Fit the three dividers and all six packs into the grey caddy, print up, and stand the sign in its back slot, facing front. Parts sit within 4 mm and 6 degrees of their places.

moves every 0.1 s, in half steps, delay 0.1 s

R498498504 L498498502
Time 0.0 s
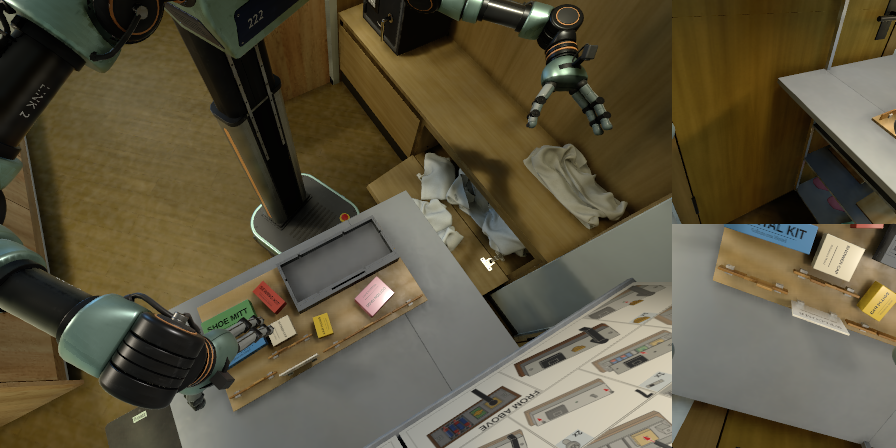C566 R454646253500600500562500579126t500425646i512574647m488574647e385580292 L618645369492521402400494506126t500575645i512426647m488426647e551625460

B497498503
B490492511
B480484522
R488496503 B471477532
B463470540
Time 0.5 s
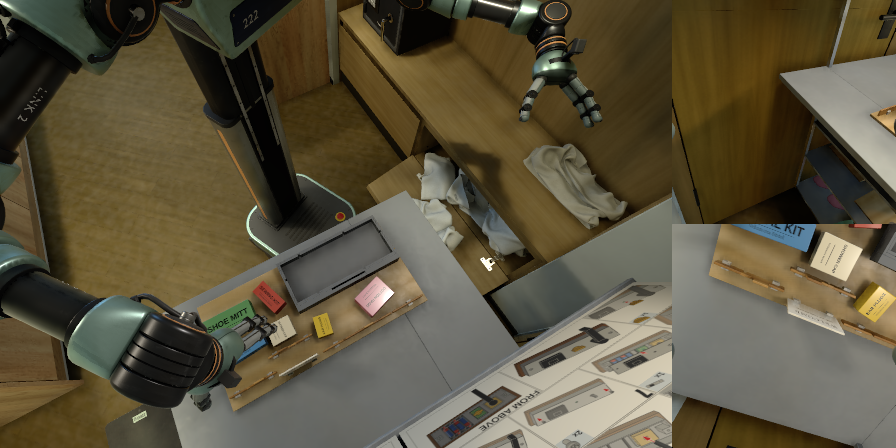C566 R455647253499600500557500582126t500425646i512574647m488574647e382579288 L612646379498521402400493501126t500575645i512426647m488426647e538626466

B457465547
L494496500 B453462552
B451460554
B452460554
B454462551
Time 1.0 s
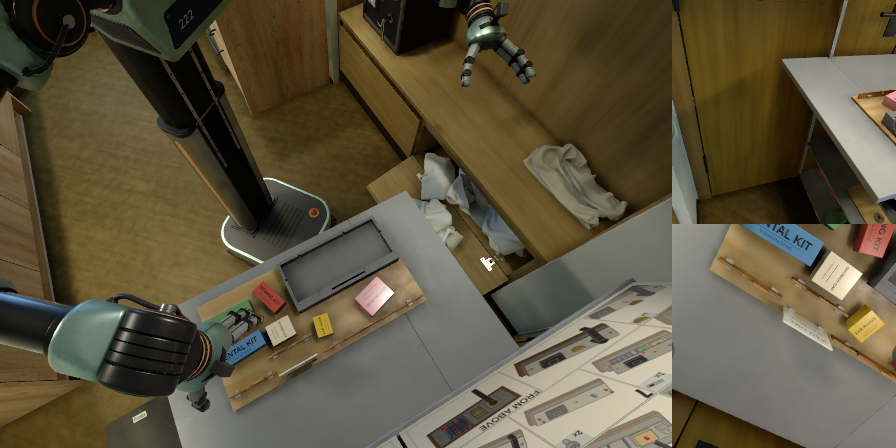C566 R452646255500600500540500592126t500425646i512574647m488574647e376580275 L582645408517521404402494481126t500575645i512426647m488426647e495625479

B457465548
B464471540
B472477532
B480484523
B490492511
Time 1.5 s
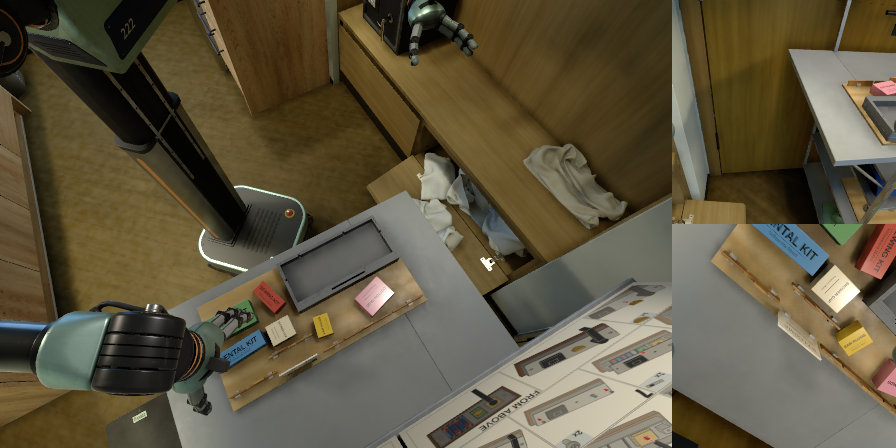C566 R450646254500600500527500596126t500425646i512574647m488574647e373581265 L558644425531521407406494467126t500575645i512426647m488426647e462625483

hold
hold
hold
hold
hold
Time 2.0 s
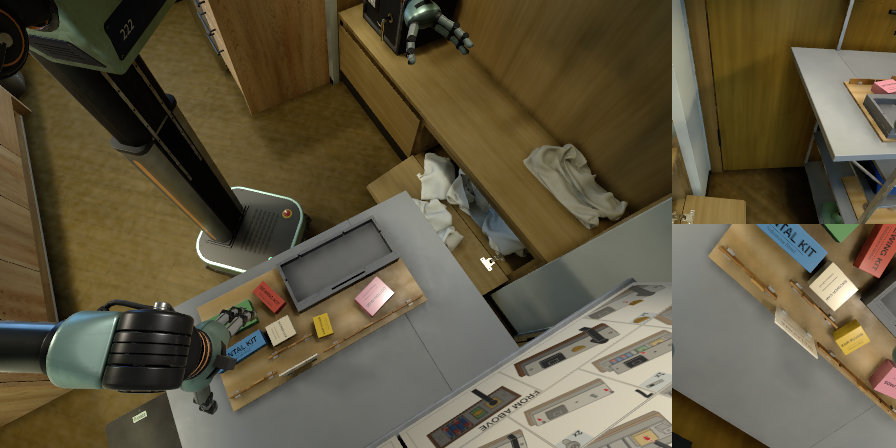C566 R452646255500600500526500596126t500425646i512574647m488574647e373581264 L559645426531521407406494467126t500575645i512426647m488426647e461625483

hold
hold
hold
hold
hold
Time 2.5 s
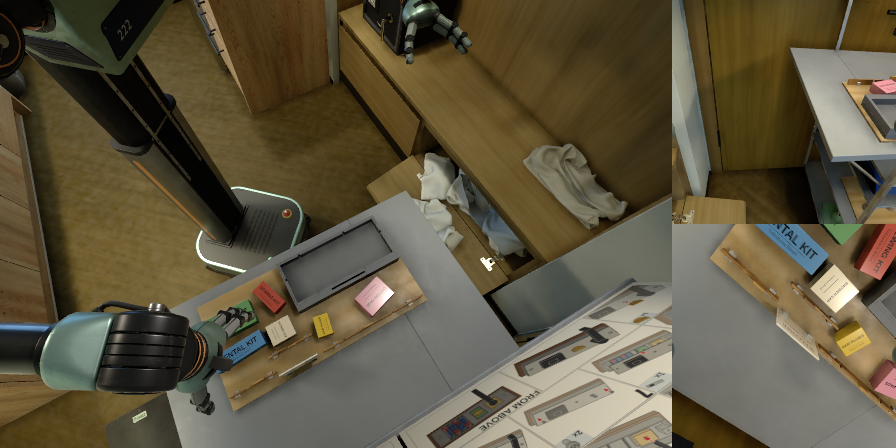C566 R451646255500600500526500596126t500425646i512574647m488574647e372580264 L558645426531521407406494467126t500575645i512426647m488426647e460625483

hold
R497498508502498498500
R505500516506498494500
R515504523511496491500
R522504532515494487500
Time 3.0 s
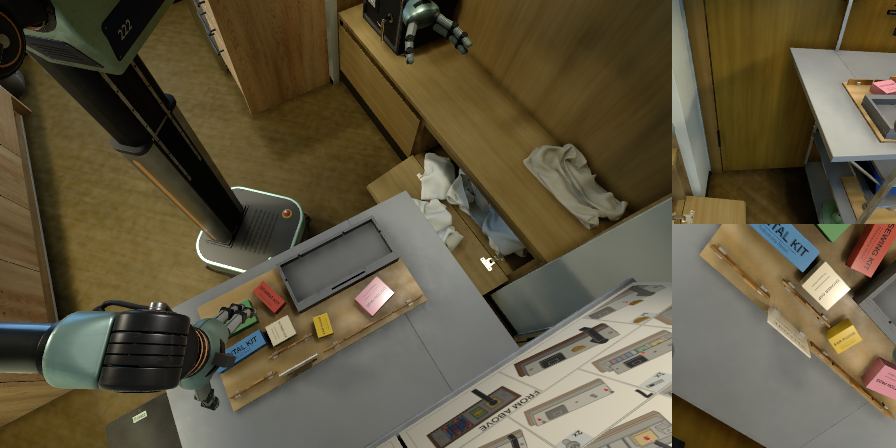C566 R453647258503600505525495597126t500425646i512574647m488574647e372582265 L558645426531521407406494467126t500575645i512426647m488426647e460625483

R527504542519494483500
R535502550523494479500
R542498557528492474500
R550492563532492470500
R554484566532494466500
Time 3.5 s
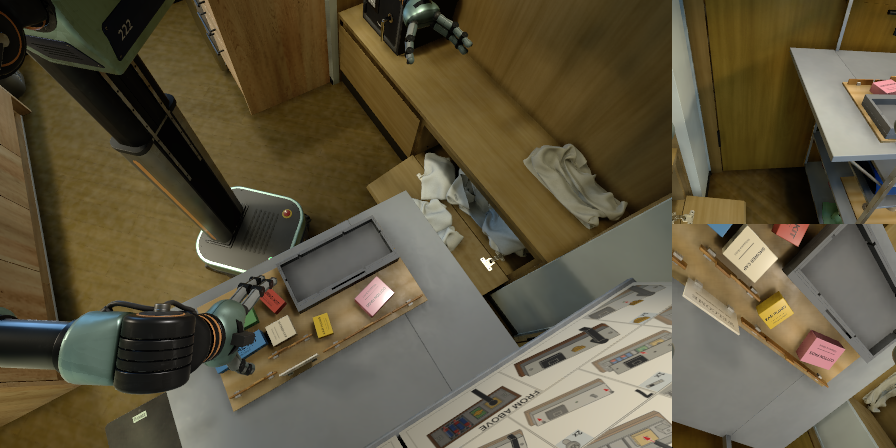C566 R465647272523593528514468594126t500425646i512574647m488574647e373588267 L558645426531521407406494467126t500575645i512426647m488426647e460625483

R562476568535496460500
R566466568537498458500
R572452567539500454500
R572442559539504450500
R573432549539510448500
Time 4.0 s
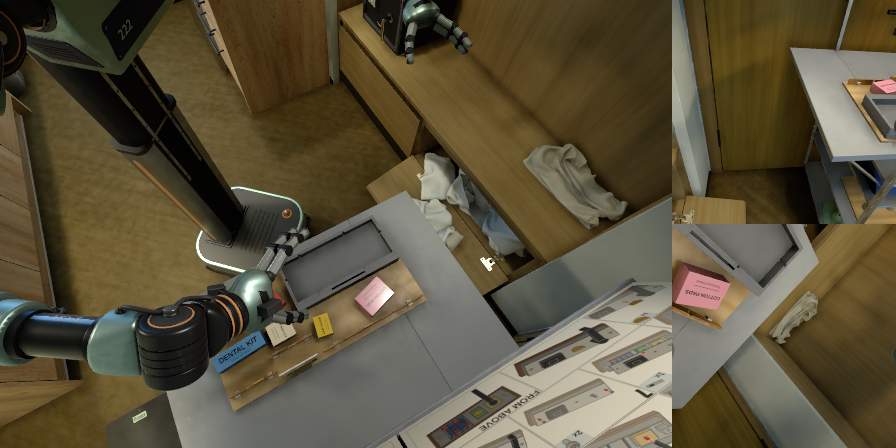C566 R483638289551567554496439579126t500425646i512574647m488574647e374596270 L558645426531521407406494467126t500575645i512426647m488426647e460625483

R574422537542516447500
R571416521541522449500
R566414504541526451500
R561416488543532453500
R554426469543538459500
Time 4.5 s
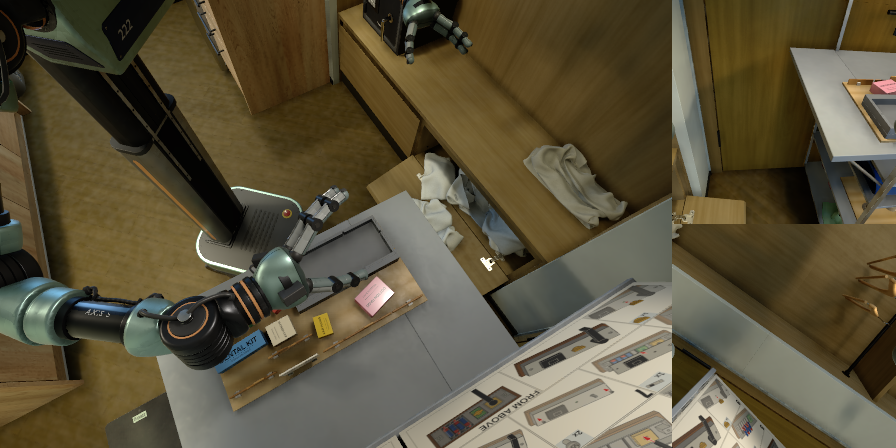C566 R503615294581512557474420554126t500425646i512574647m488574647e377609277 L558645426531521407406494467126t500575645i512426647m488426647e460625483

R547436453544542465500
R540452443546544471500
R536474436545546481500
R532498436547546491500
R530520438550544497500
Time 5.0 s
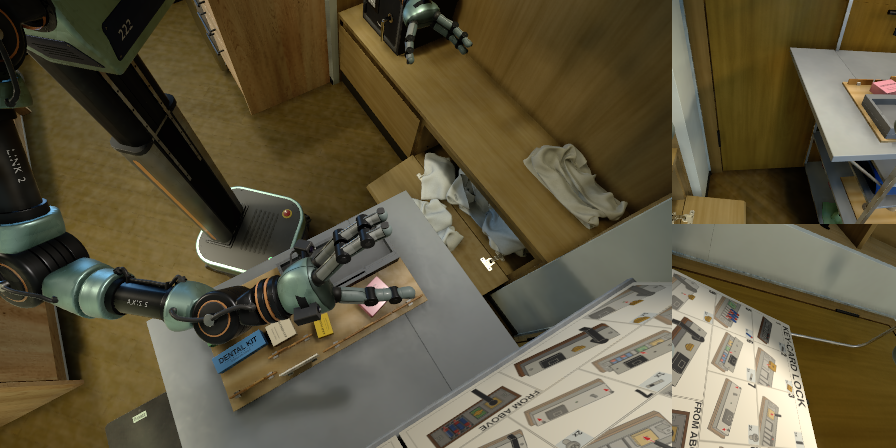C566 R516602279595473516469410530126t500425646i512574647m488574647e382621287 L558645426531521407406494467126t500575645i512426647m488426647e460625483

R528542448550538505500
R526560466547530513500
R527574486551524519500
R529574512553514520500
R530560532555504516500
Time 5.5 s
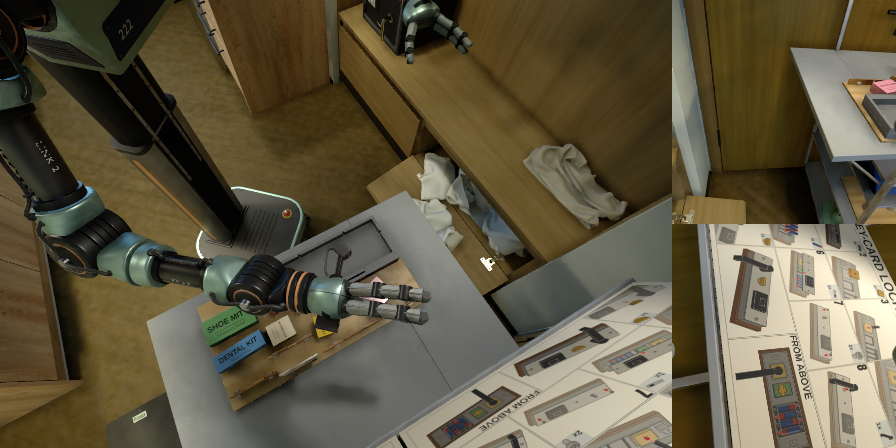C566 R526619268596488475485402487126t500425646i512574647m488574647e393633304 L558645426531521407406494467126t500575645i512426647m488426647e460625483

R526554532557496516500
R517552515557492520500
R506554502554492526500
R498552502552490528500
R492546503550490525500
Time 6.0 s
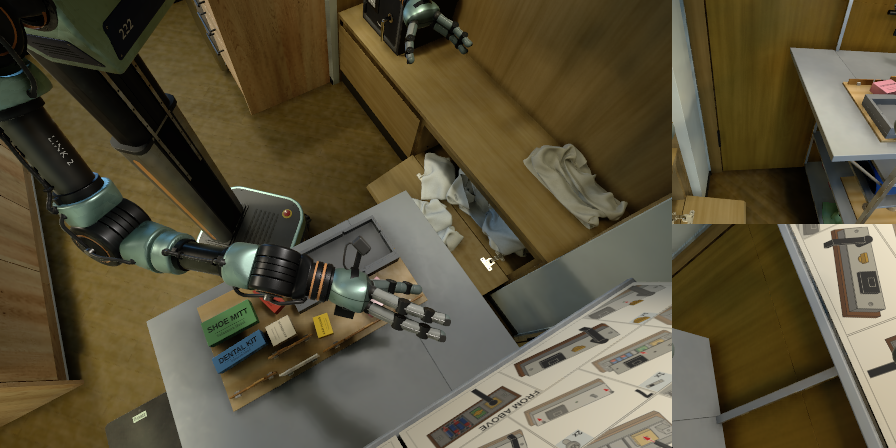C566 R530634273597517481503418443126t500425646i512574647m488574647e397634307 L558645426531521407406494467126t500575645i512426647m488426647e460625483

R486540505546490525500
R478536503542490529500
R470530498540492529500
R464524492538492529500
R461518489532494526500
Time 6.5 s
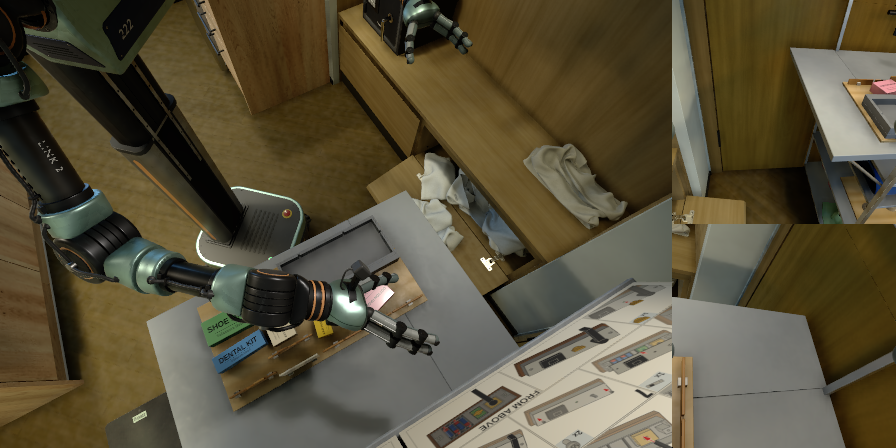C566 R525646274589545502526452416126t500425646i512574647m488574647e397629298 L558645426531521407406494467126t500575645i512426647m488426647e460625483

R460510491528494524500
R462506494527494522500
R464500496523496520500
R468496498519496517500
R472494498517496515500
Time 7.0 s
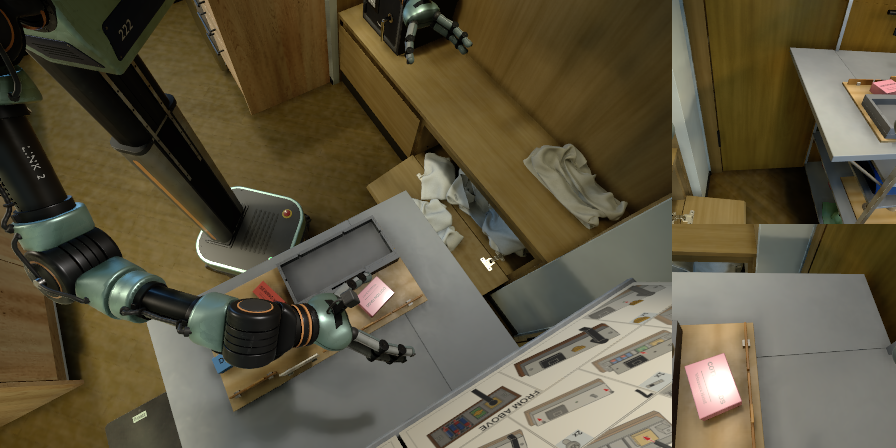C566 R514649272577560521538483409126t500425646i512574647m488574647e394621287 L558645426531521407406494467126t500575645i512426647m488426647e460625483

R478494499513498513500
R482496501509498509500
R486496501506498506500
hold
hold
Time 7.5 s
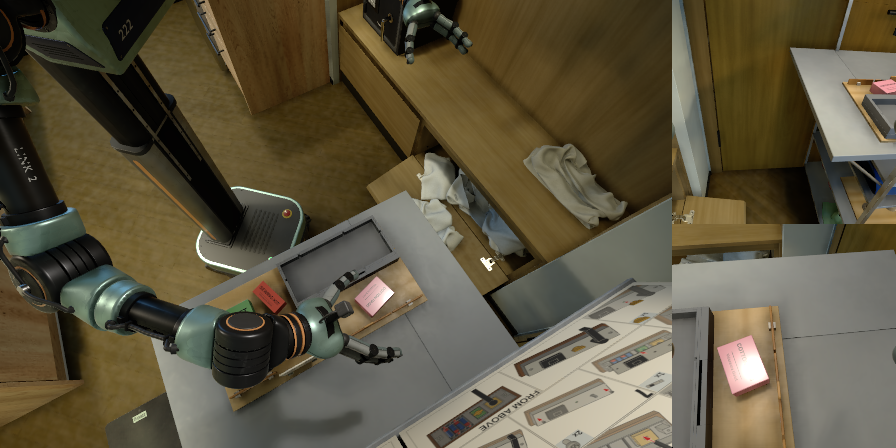C566 R510648272572564527540494409126t500425646i512574647m488574647e394619285 L558645426531521407406494467126t500575645i512426647m488426647e460625483

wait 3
R496496502
hold
hold
R496548502t500502500i500499500m500499500
R498594502t500510500i500490500m500490500
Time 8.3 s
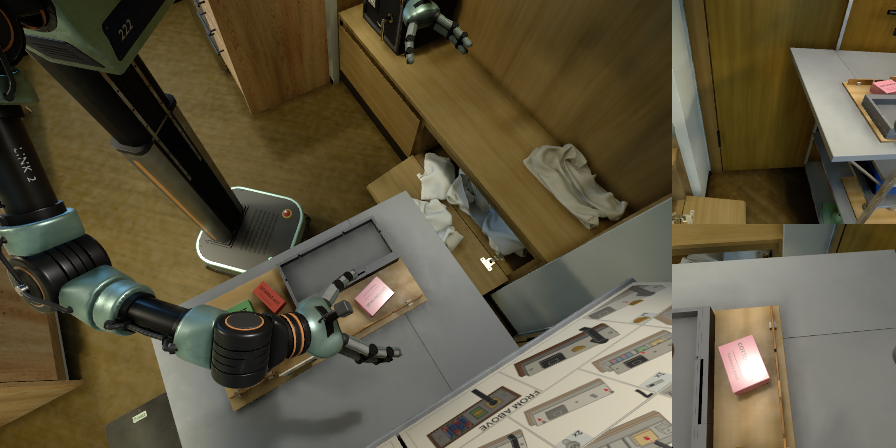C566 R510648272572564527540493409126t500425646i512574647m488574647e394620286 L558645426531521407406494467126t500575645i512426647m488426647e460625483

R498606502502500500500t500512500i500488500m500488500
R498590500t500510499i500489499m500489499
R496586500t500508499i500490499m500490499
R496586502t500506500i500489500m500489500
R496580502t500506500i500488500m500488500
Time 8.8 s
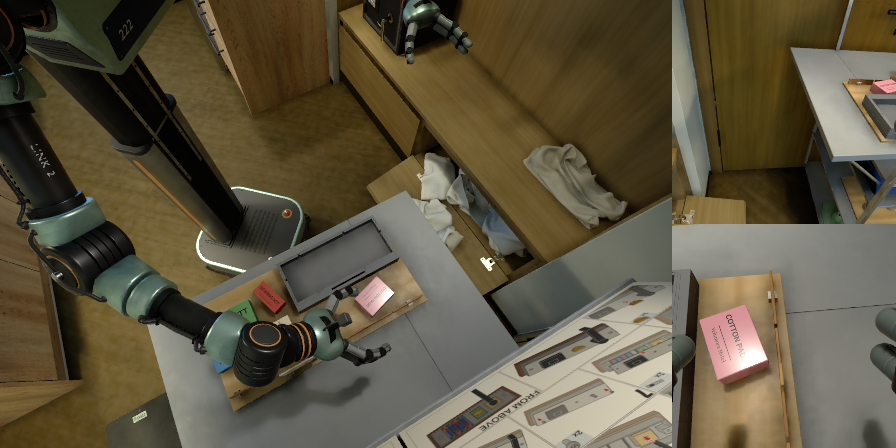C566 R510676272572564528540494409099t500440645i512557646m488557646e399627295 L558645426531521407406494467126t500575645i512426647m488426647e460625483

R498572502t500506500i500487500m500487500
R498550500t500507500i500488500m500488500
R498526500t500508500i500488500m500488500
R498508500t500509500i500488500m500488500
Rt500509500i500488500m500488500
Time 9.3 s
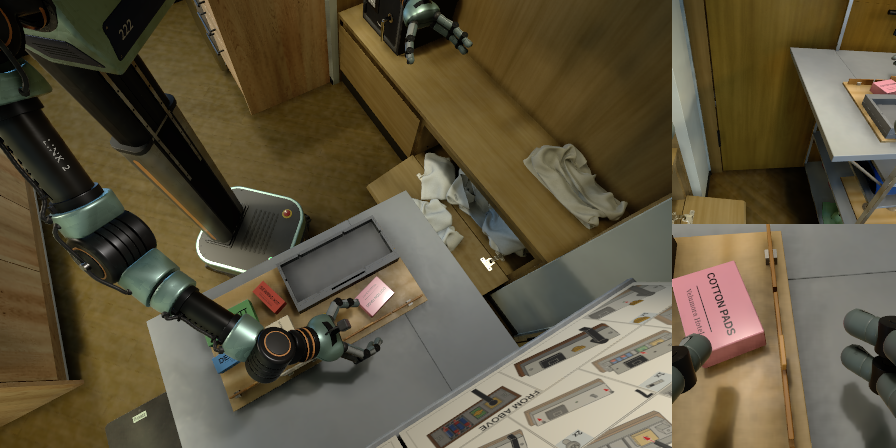C566 R510690272572564528540494409074t500449646i512540647m488540647e404628298 L558645426531521407406494467126t500575645i512426647m488426647e460625483

Rt500509500i500488500m500488500
Rt500509500i500488500m500488500
Rt500512500i500488500m500488500
Rt500512500i500490500m500490500
Rt500512500i500495500m500495500
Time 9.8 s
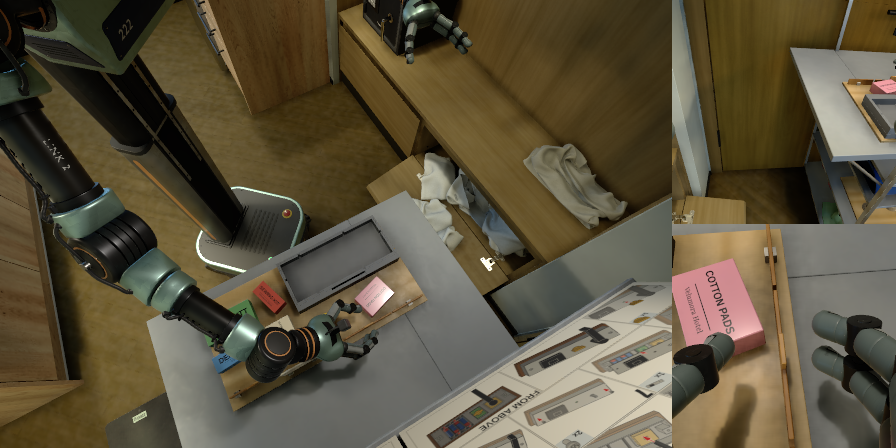C566 R510690272572564527540494409041t500464646i512522647m488522647e404628298 L558645426531521407406494467126t500575645i512426647m488426647e460625483

Rt500512500i500496500m500496500
Rt500509500i500499500m500499500
Rt500507498i500493498m500493498
R498498502t500504500i500499500m500499500
Rt500505499i500496499m500496499
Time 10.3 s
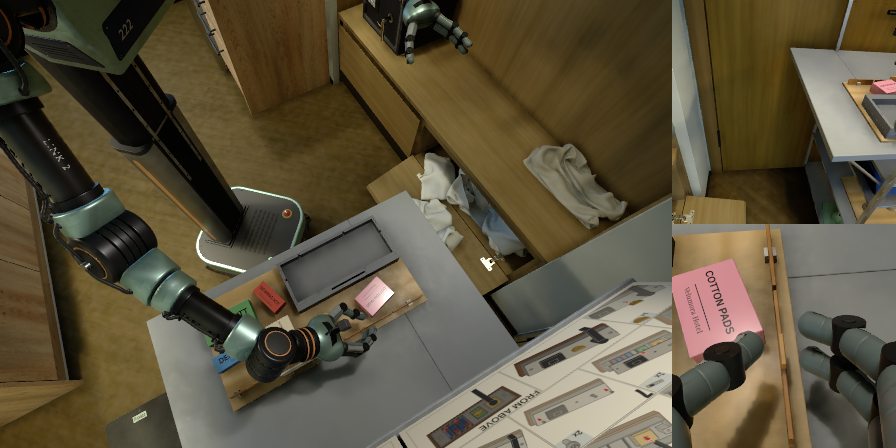C566 R510690272572564527540494409018t500480645i512515646m488515646e404628298 L558645426531521407406494467126t500575645i512426647m488426647e460625483

Rt500512496i500492497m500492497
Rt500501501i500502501m500502501
R500506502
R504520504t500495502i500506502m500506502
R506528504
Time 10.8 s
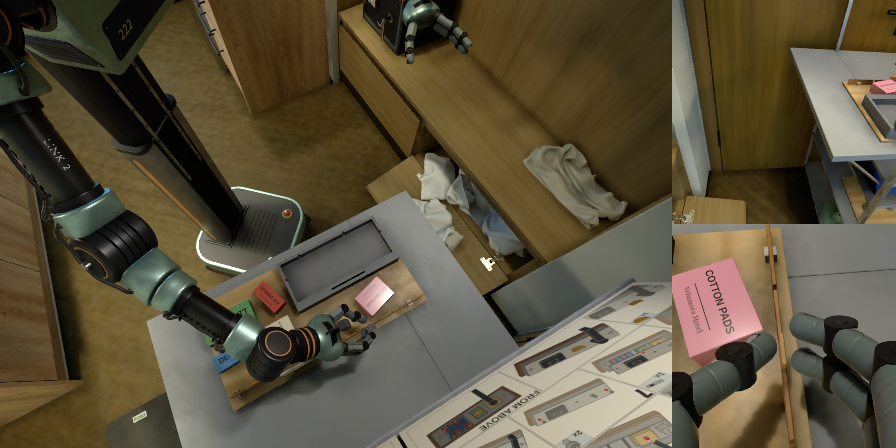C566 R510692272572564527540494409012t500485645i512514646m488514646e406628298 L558645426531521407406494467126t500575645i512426647m488426647e460625483

R502530504
R498526502
R498520500
R498516500
R498512502
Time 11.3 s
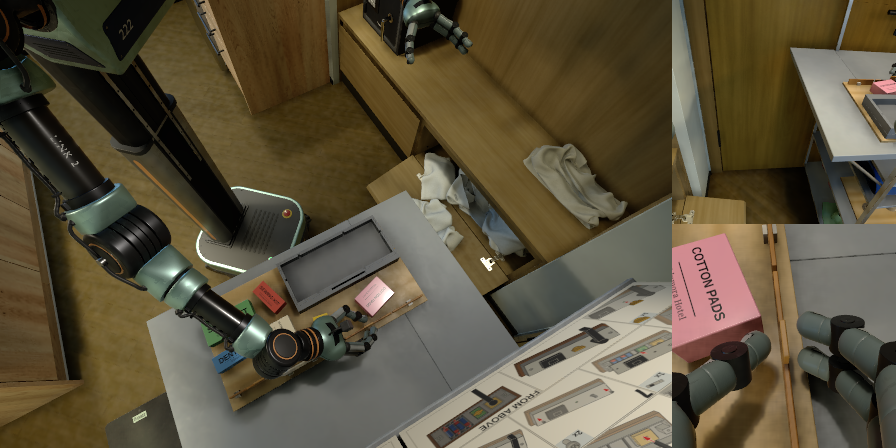C566 R511699273572564527540494409015t500484645i512516647m488516647e412627300 L558645426531521407406494467126t500575645i512426647m488426647e460625483

R498504502
hold
R498498500
hold
Ri500499500m500499500
Rt500504500i500495500m500495500
hold
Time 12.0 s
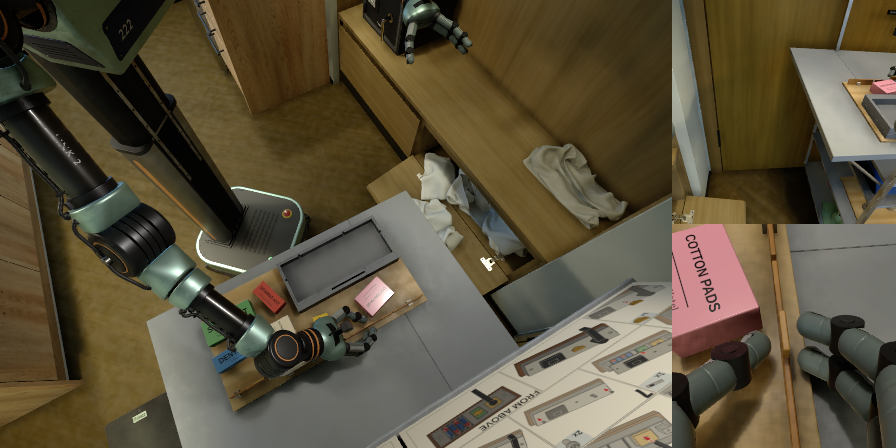C566 R511701273572564527540494409015t500484645i512515647m488515647e413626300 L558645426531521407406494467126t500575645i512426647m488426647e460625483

Rt500504500i500494500m500494500
Rt500504500i500494500m500494500
Rt500504500i500494500m500494500
Rt500504500i500495499m500497499
Rt500501500i500498499
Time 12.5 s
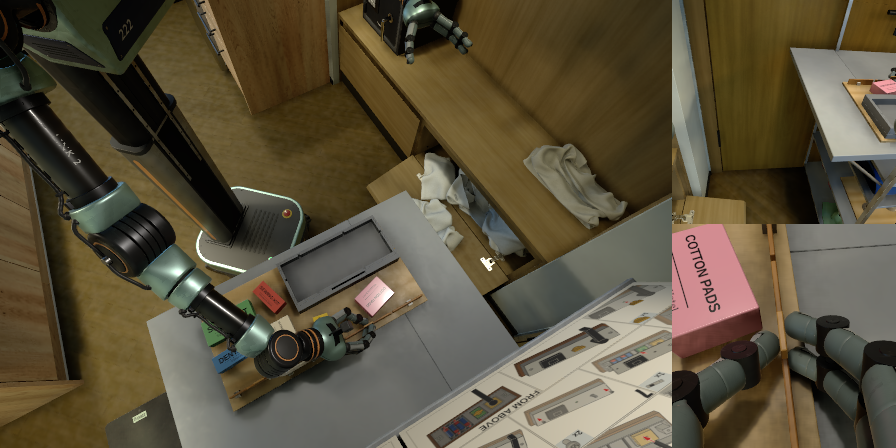C566 R511701273572564527540494409001t500490646i512508647m488508648e413626300 L558645426531521407406494467126t500575645i512426647m488426647e460625483

Rt500507497i500494497m500493497
Rt500513493i500489495m500488495
Rt500516491i500487494m500485493
hold
R496490502i500487494
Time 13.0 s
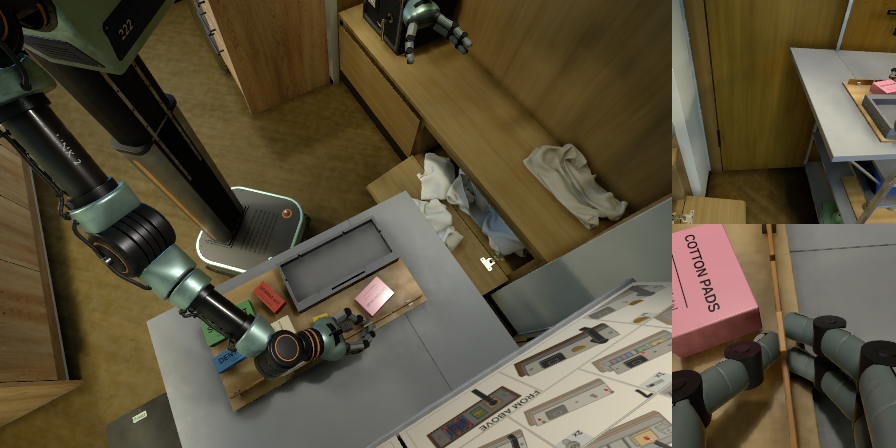C566 R511701273572564527540494409000t500491645i512506647m488507647e413626300 L558645426531521407406494467126t500575645i512426647m488426647e460625483

R496480502
R496464502
R496446504
R489450519
R475468542
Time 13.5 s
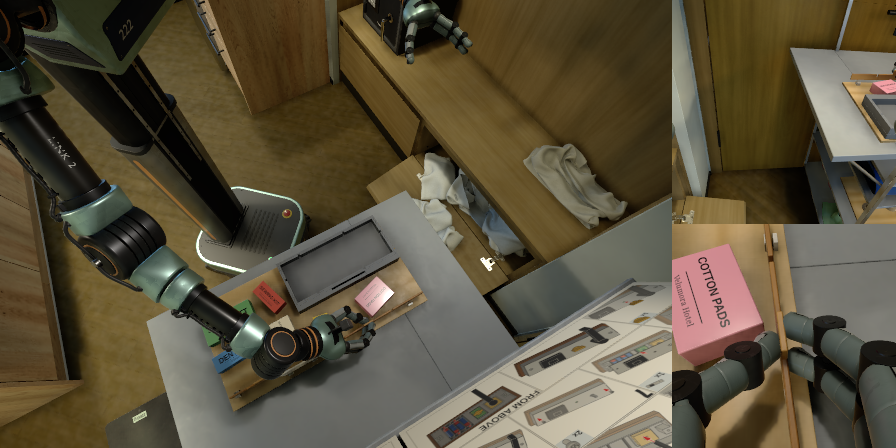C566 R511694273572564527540494409000t500491645i512506647m488507646e407628299 L558645426531521407406494467126t500575645i512426647m488426647e460625483

R461486568
R450494585
R446496597
R445496599
R445498599
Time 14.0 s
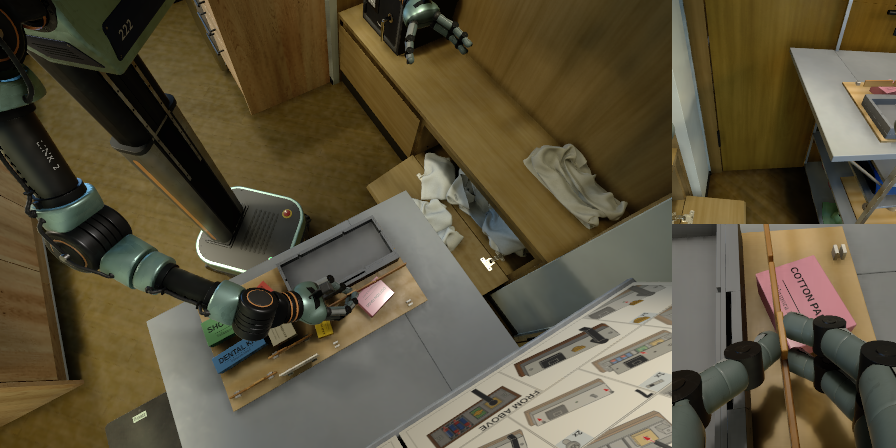C566 R499690294572564527540494408000t500491645i512506647m488507646e382635307 L558645426531521407406494467126t500575645i512426647m488426647e460625483

R448498591
R459498569
R473500544
R489498519
R496498506
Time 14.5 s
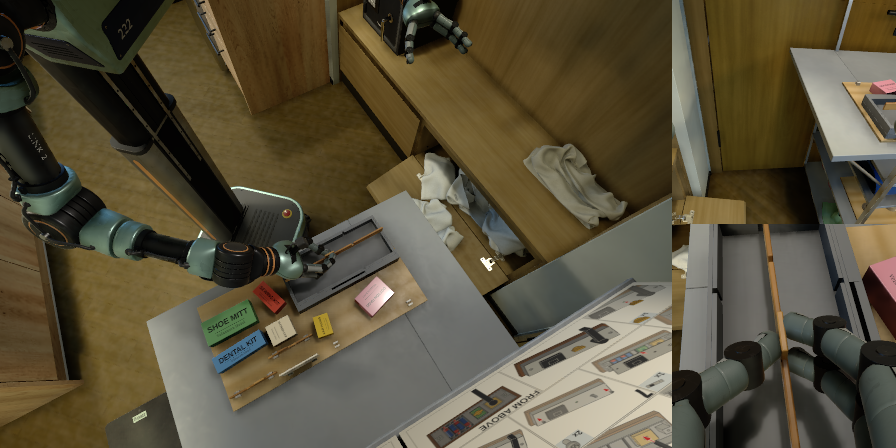C566 R488690313572564527540494408000t500491645i512506647m488507646e370636317 L558645426531521407406494467126t500575645i512426647m488426647e460625483

hold
hold
hold
hold
R496504500500502500500
R496508498500504500500
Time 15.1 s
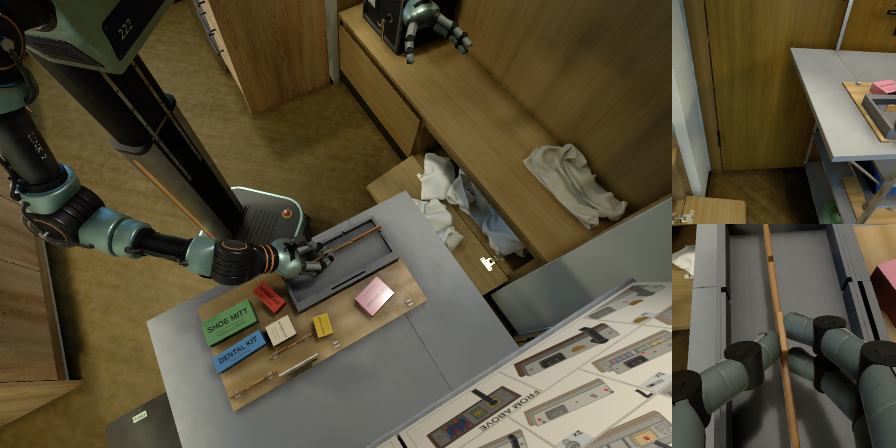C566 R488689313572564527540494409000t500491645i512506647m488507646e370636317 L558645426531521407406494467126t500575645i512426647m488426647e460625483

R496508498
R496506500500502502500
R498506502
R500504502
R502504502
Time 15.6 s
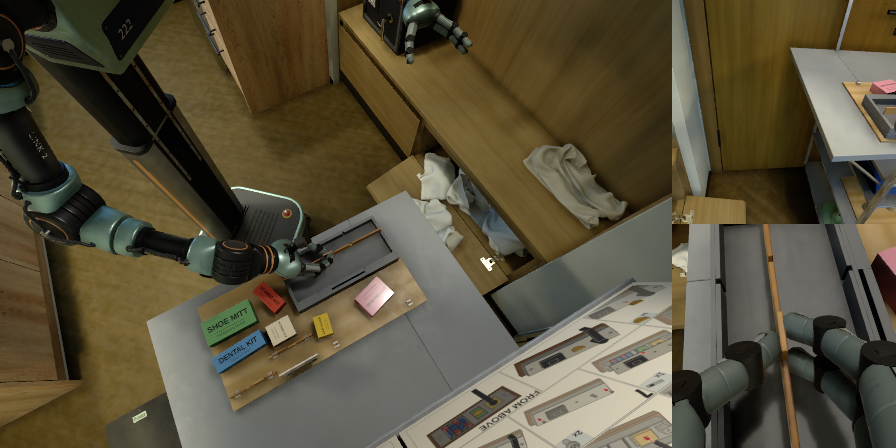C566 R488692313572565526538495408000t500491645i512506647m488507646e371637318 L558645426531521407406494467126t500575645i512426647m488426647e460625483

R502504502
R500506500500500498500
R498506498
R498504500500500498500
hold
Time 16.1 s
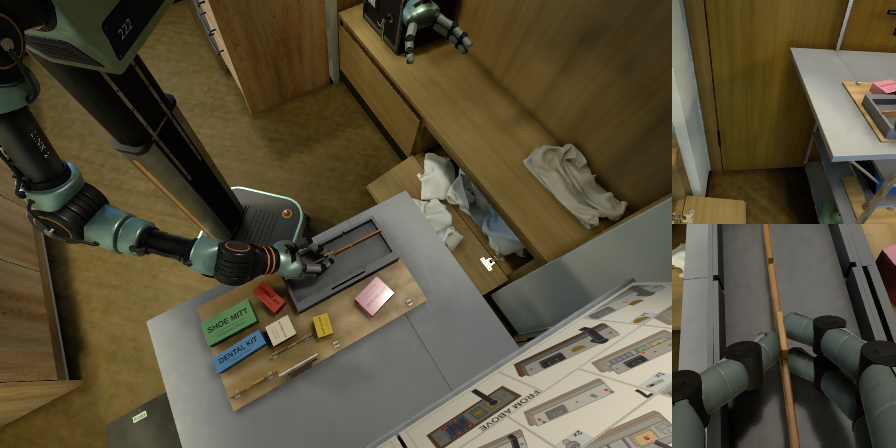C566 R488694313572564526538494408000t500491644i512506647m488507646e371637319 L558645426531521407406494467126t500575645i512426647m488426647e460625483

hold
hold
R498492500
R498484500500500498500
R496482500500500494500t500515493i500486493m500487495
R496484500501500492500
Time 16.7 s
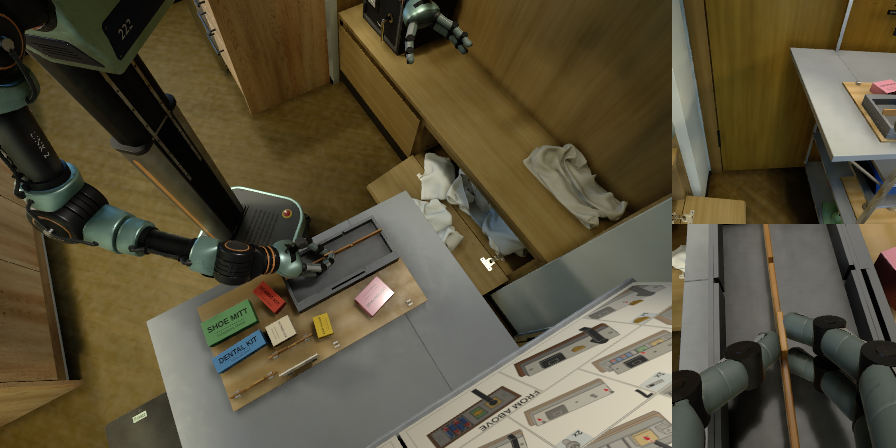C566 R488693313573564526538494408000t500491644i512506647m488507646e371637318 L558645426531521407406494467126t500575645i512426647m488426647e460625483

R496490500
hold
hold
hold
R500502500502498500500
R502506500504498502500
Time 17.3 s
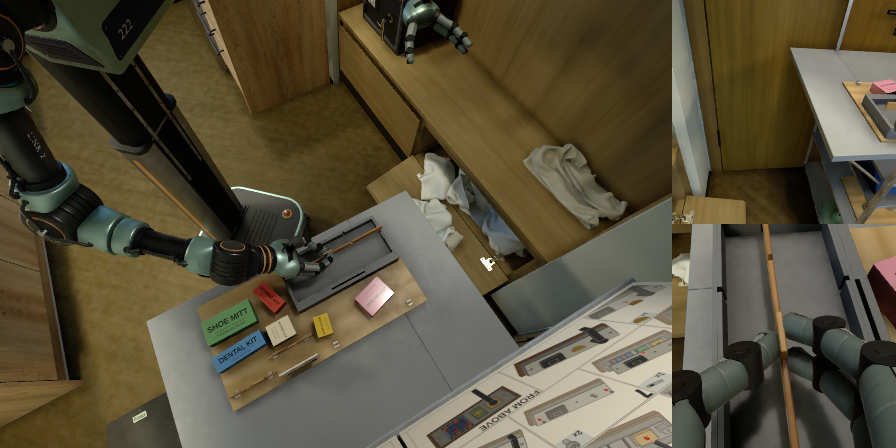C566 R488691313575561526538493408000t500491645i512506646m488507647e369636318 L558645426531521407406494467126t500575645i512426647m488426647e460625483

R500508500
R496508500
R494504500
R494504498
R496504498
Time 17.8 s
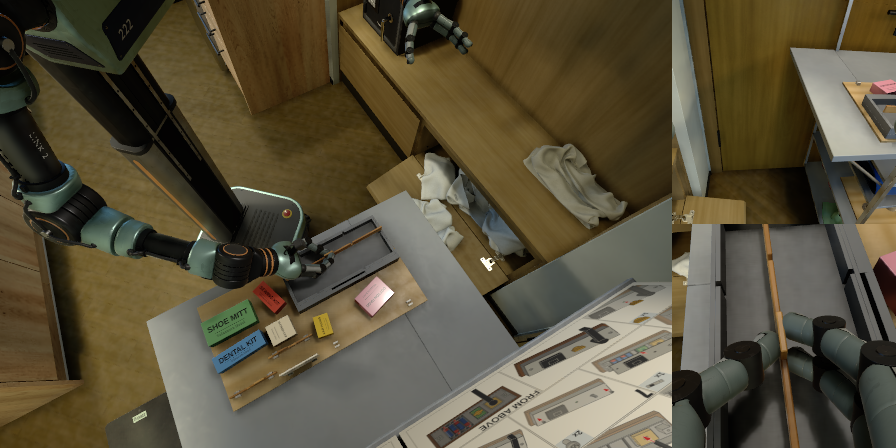C566 R488693313574562527539495408000t500491645i512506646m488507647e370637318 L558645426531521407406494467126t500575645i512426647m488426647e460625483

R498506500500500502500
hold
hold
hold
R498490500
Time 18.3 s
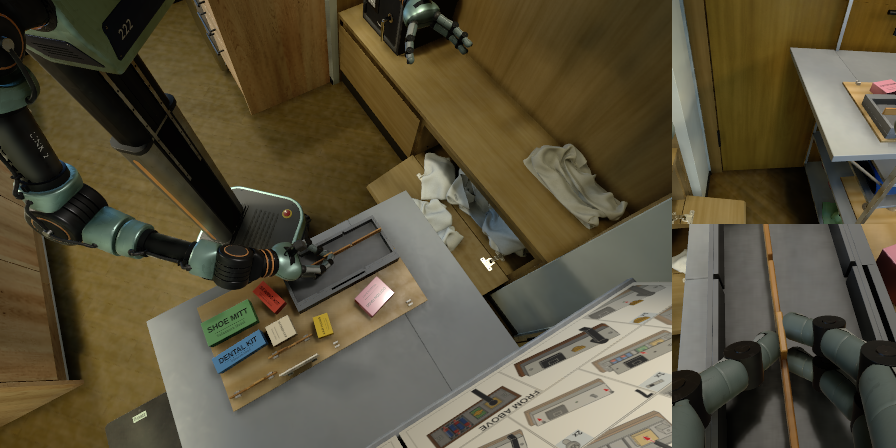C566 R488694313573562527539495408000t500491645i512506646m488507647e371637318 L558645426531521407406494467126t500575645i512426647m488426647e460625483

R498484500498500500500
R500482502496500504500
R500482502496500506500
R500486500
hold
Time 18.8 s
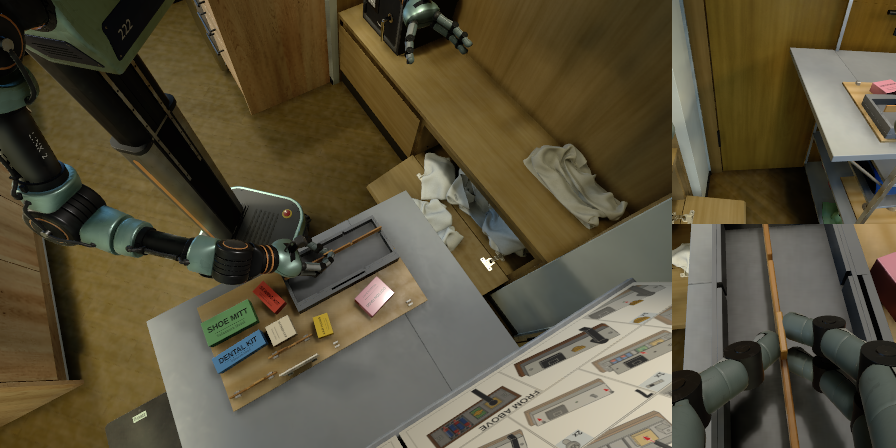C566 R488690313572565526539494408000t500491645i512506646m488507647e371637318 L558645426531521407406494467126t500575645i512426647m488426647e460625483

hold
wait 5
R496500498500500502500
R496502498498500504500
R498504500
R498506502
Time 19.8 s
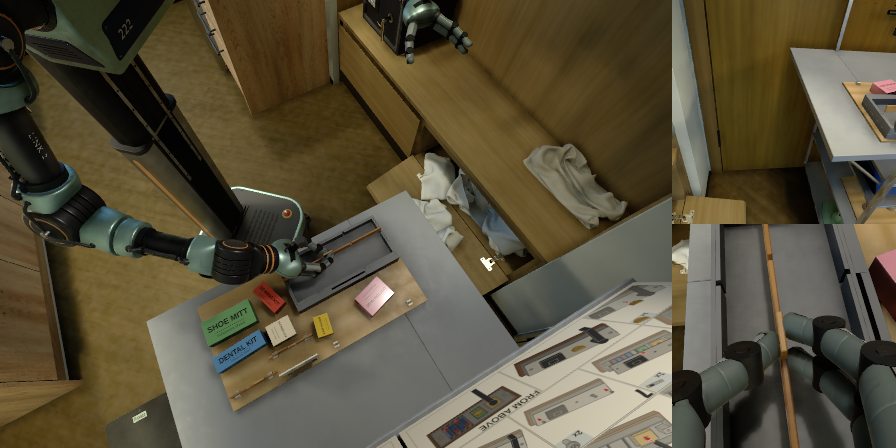C566 R488691313570566525539494408000t500491645i512506646m488507647e371637317 L558645426531521407406494467126t500575645i512426647m488426647e460625483

R498506500
R500506500
R502504502i500487494m500487493
R502502502
R500504500
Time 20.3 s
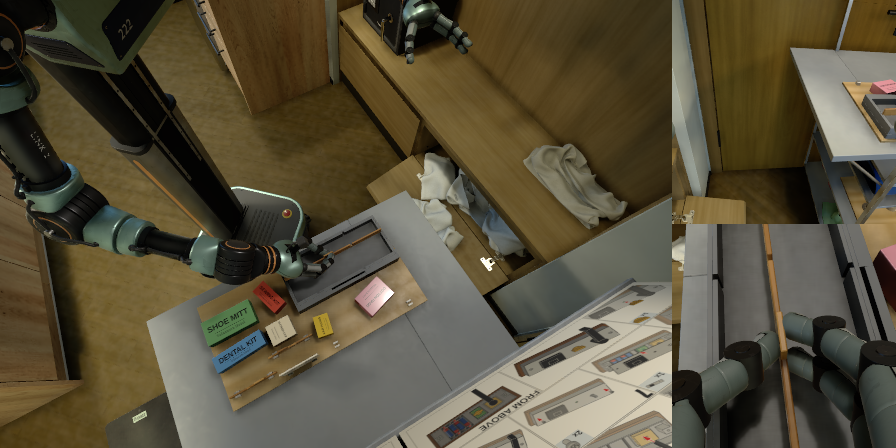C566 R488693313570566525539494408000t500491645i512506646m488506647e372637318 L558645426531521407406494467126t500575645i512426647m488426647e460625483

R496508500502502498500
hold
hold
hold
R498502500500500498500
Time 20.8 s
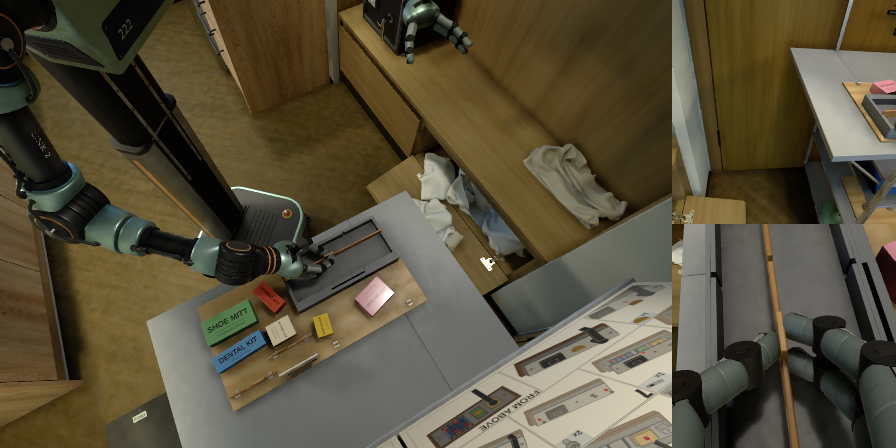C566 R488694313571566525538494408000t500491645i512506646m488506646e372637319 L558645426531521407406494467126t500575645i512426647m488426647e460625483

R498508500500500496500
R498510500500500496500
R498510500
R498508500
R498506500
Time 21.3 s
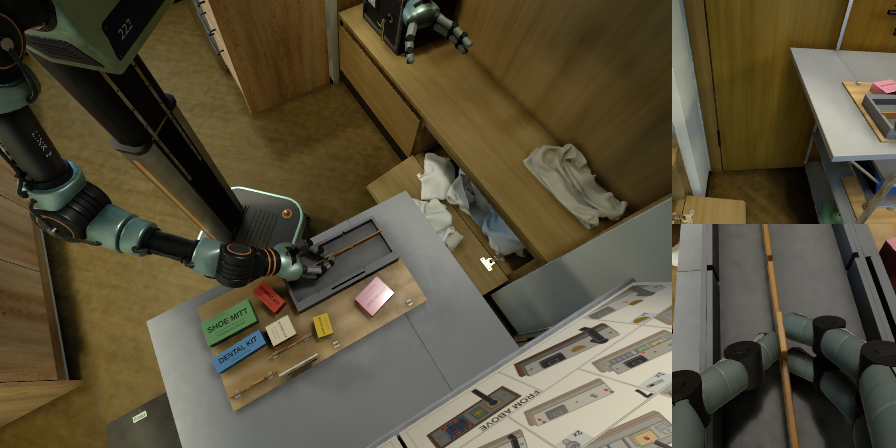C566 R488697313572564525538494408000t500491645i512506646m488506646e372638320 L558645426531521407406494467126t500575645i512426647m488426647e460625483

hold
R498500500
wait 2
Rt500512495i500490496m500490496
Rt500504499i500497499m500497499
Rt500499500i500501500m500501500
Rt500498500i500502500m500502500
Rt500497499i500503499m500503499
Rt500496499i500504499m500504499
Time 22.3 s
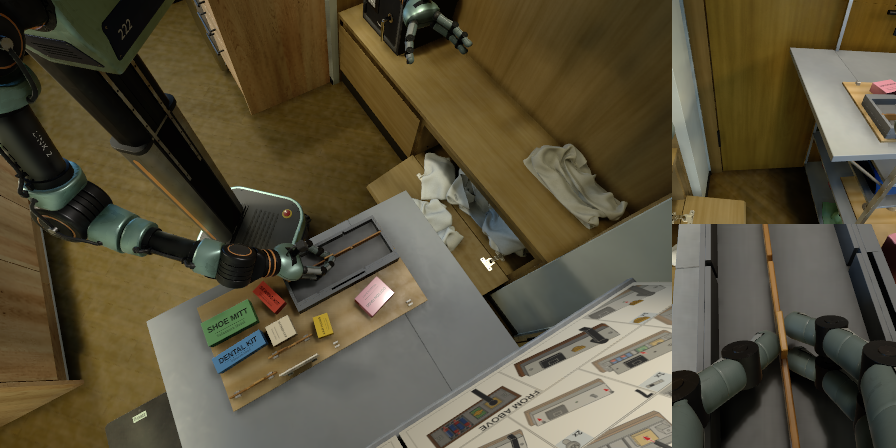C566 R488697313573564525538494408003t500489645i512508647m488509647e372638320 L558645426531521407406494467126t500575645i512426647m488426647e460625483

Rt500495500i500506500m500505500
Rt500498501
Rt500499501
hold
Rm500501500
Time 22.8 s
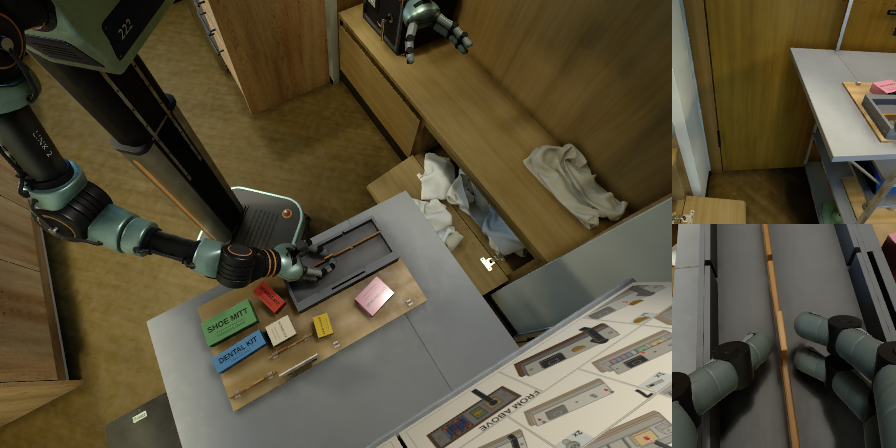C566 R488697313573564525538494408013t500484646i512514647m488514647e372638320 L558645426531521407406494467126t500575645i512426647m488426647e460625483

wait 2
R498490500t500499500i500501500m500501500
R498476500
R498458500m500501500
R494446496500500502500
R485454477495498510500
R475472456491498517500
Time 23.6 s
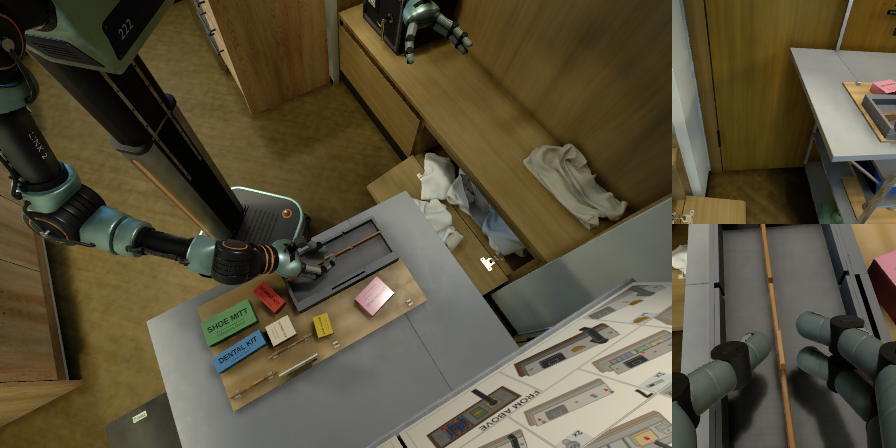C566 R488688312571565525538494408015t500484646i512515647m488515647e369635314 L558645426531521407406494467126t500575645i512426647m488426647e460625483

R464486434488500525500
R456494415486500533500
R450494407482498537500
R450496409481498539500
R452496409481498539500
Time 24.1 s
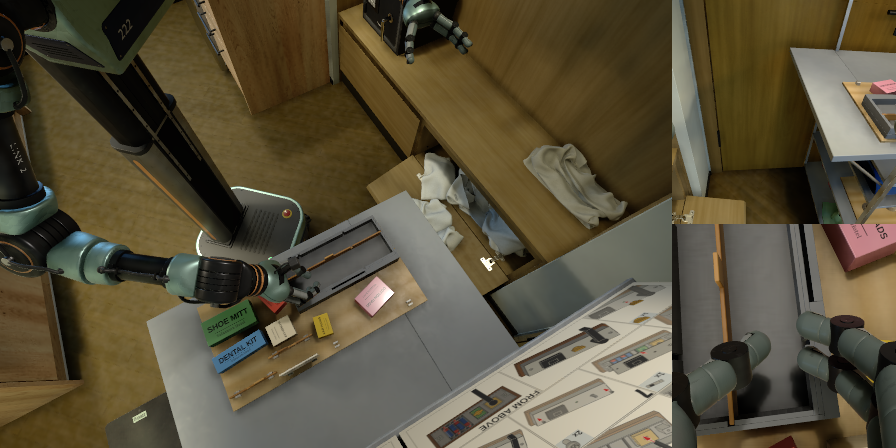C566 R478686293553583517541492409015t500484646i512515647m488515647e369628299 L558645426531521407406494467126t500575645i512426647m488426647e460625483

R450496407479498539500
R450498409480500537500
R452502409480500537500
R450508407479498539500
R450516409479498539500
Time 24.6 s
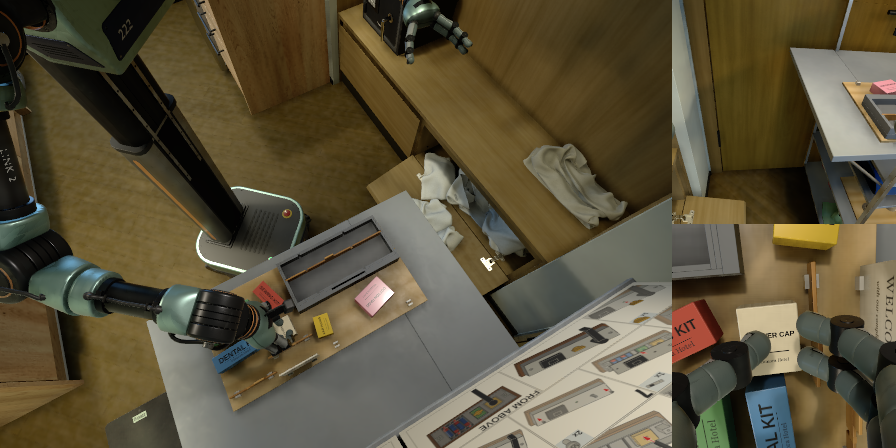C566 R464686268520598501545491411015t500484646i512515647m488515647e375621288 L558645426531521407406494467126t500575645i512426647m488426647e460625483

R452522413480498537500
R459522425480498531500
R469516448486500523500
R482508473491500513500
R491502489
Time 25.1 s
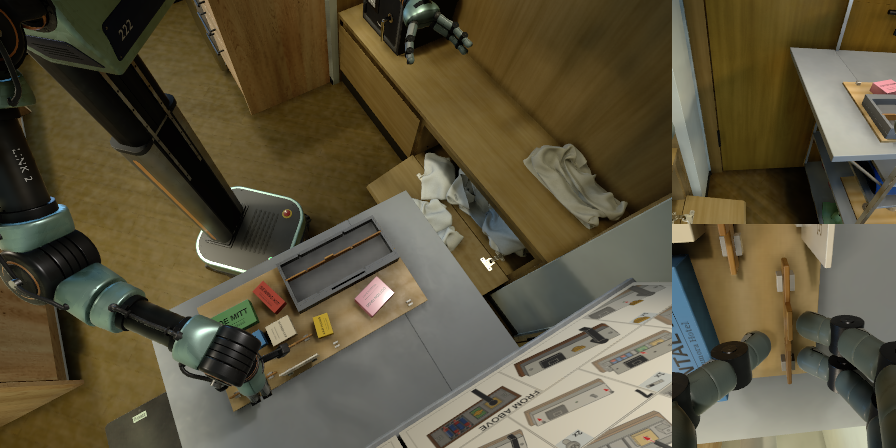C566 R451691245489598484548492413015t500484646i512515647m488515647e387623289 L558645426531521407406494467126t500575645i512426647m488426647e460625483

hold
hold
hold
hold
hold
R500498502
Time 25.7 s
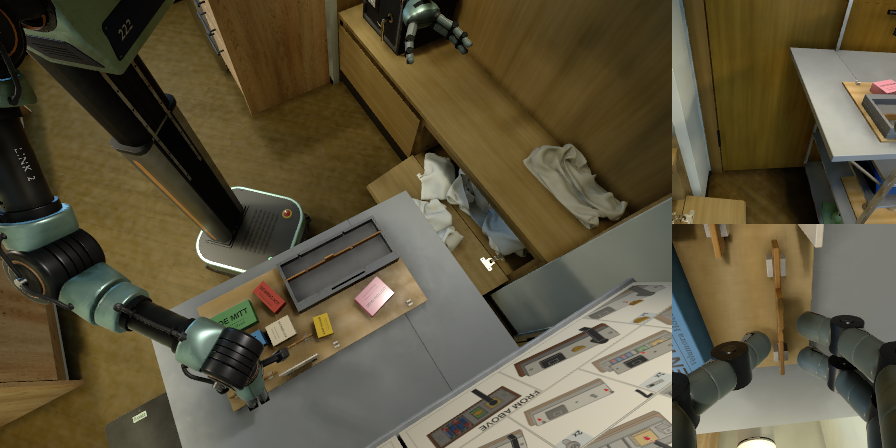C566 R451692244488598483549491413015t500483646i512515647m488515647e387623289 L558645426531521407406494467126t500575645i512426647m488426647e460625483

R500498502
hold
hold
R500512502
R500526502
R500528502
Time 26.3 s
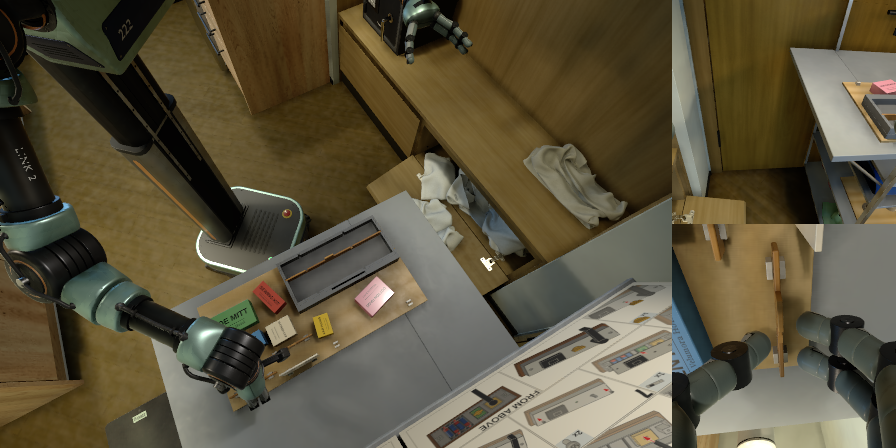C566 R451694244488598483549491413015t500483646i512515647m488515647e388624290 L558645426531521407406494467126t500575645i512426647m488426647e460625483

R498526502
R498524502
R498520500
R498514500
R498508502
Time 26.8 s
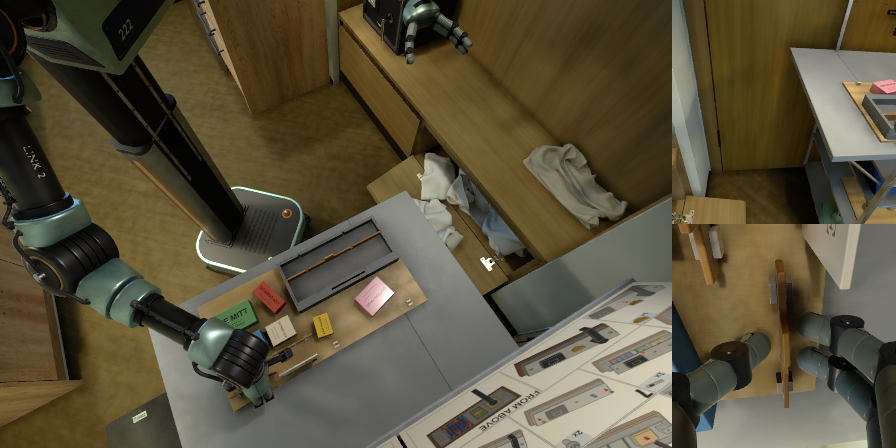C566 R451701244488598483549491413015t500484646i512515647m488515647e391626293 L558645426531521407406494467126t500575645i512426647m488426647e460625483

hold
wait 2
R498498500
Rt500504500i500496500m500496500
Rt500505500i500495500m500495500
Rt500505500i500495500m500495500
